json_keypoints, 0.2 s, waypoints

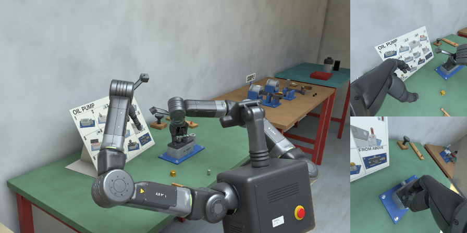R 594 54 81, 0 0 -100, 76 -65 0, 3, tips 15 34 125, 16 58 125, 6 45 63, -10 43 56, -22 42 51. L 457 331 260, 8 -50 -87, -99 -17 1, 70, tips 15 -4 125, 24 -89 126, 6 -89 126, -10 -40 66, -22 -39 60. Base. Camera -636 844 714, 80 -51 -33, -52 -85 5
{"right": {"points": [594.2, 54.0, 201.4, 585.4, 61.6, 81.5, 602.9, 46.7, 81.4], "thumb": [15.0, 33.7, 124.9], "index": [16.4, 58.4, 125.5], "middle": [6.3, 44.9, 62.7], "ring": [-10.0, 43.1, 55.9], "little": [-21.9, 41.7, 51.1]}, "left": {"points": [447.7, 390.8, 363.4, 413.0, 323.7, 259.9, 501.7, 338.9, 259.4], "thumb": [14.7, -4.3, 124.7], "index": [23.9, -89.3, 125.5], "middle": [6.3, -89.4, 125.6], "ring": [-10.2, -40.4, 66.3], "little": [-21.6, -38.6, 59.6]}, "base": [0.0, 0.0, 0.000]}

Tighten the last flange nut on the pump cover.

{"right": {"points": [595.4, 54.3, 204.1, 584.4, 58.9, 84.1, 606.1, 49.9, 84.1], "thumb": [15.0, 33.8, 123.8], "index": [15.4, 61.3, 125.5], "middle": [6.3, 44.4, 63.0], "ring": [-10.1, 43.3, 55.7], "little": [-21.2, 41.0, 51.0]}, "left": {"points": [448.0, 391.1, 363.1, 413.3, 324.1, 259.6, 502.2, 339.3, 259.1], "thumb": [14.9, -3.6, 124.6], "index": [23.9, -89.1, 125.5], "middle": [6.2, -89.3, 125.6], "ring": [-10.3, -40.6, 66.0], "little": [-21.1, -39.1, 59.3]}}
